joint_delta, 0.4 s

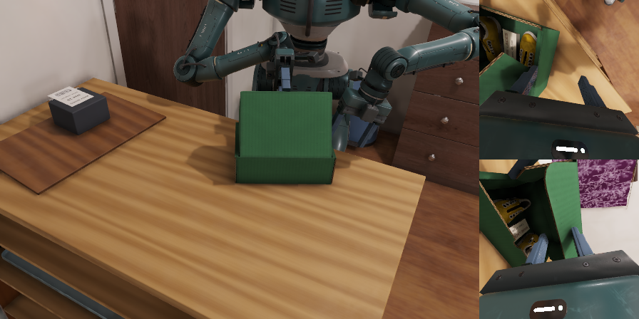R joints 30 26 -70 135 -31 -87 153, 419 -41 166, 96 14 -25, 25 5 97, 47. L joints 77 46 -88 106 -95 68 -109, 449 124 78, 6 -30 -95, -19 93 -31, 80. Torso joints 397. Base. Camera 1357 -3 653, -79 -13 -59, -17 99 1

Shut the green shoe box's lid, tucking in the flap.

R463487534474618470468514 L498487487488488513509499 B500500500
